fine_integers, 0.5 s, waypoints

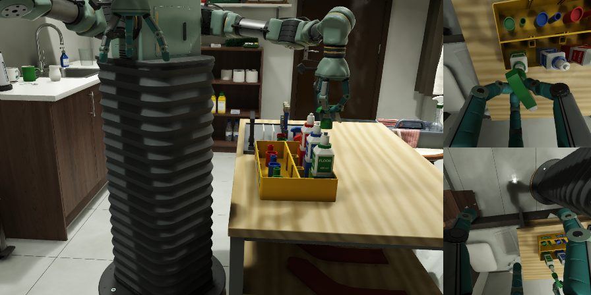R 338 -344 438, 0 0 -100, 0 100 0, 142, tips 0 -82 147, 71 41 147, -71 41 147. L 629 127 275, 0 0 -100, -89 46 0, 15, tips 0 21 146, 9 -9 142, -8 -9 142. Base. Camera 1130 -933 525, -62 72 -31, 75 66 1
33830,-34424,43811,7,-31407,-3,14210,0,-8182,14668,7071,4081,14674,-7071,4081,14674,62942,12724,27454,16245,-26861,-7,1520,0,2144,14609,895,-933,14202,-823,-934,14235,0,0,0

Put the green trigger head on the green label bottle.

33902,-34567,43741,6,-31416,-1,14210,0,-8180,14669,7068,4079,14675,-7068,4079,14675,63091,12789,26091,16246,-26573,-745,0,0,90,13608,-308,322,13301,335,419,13228,4,14,-2
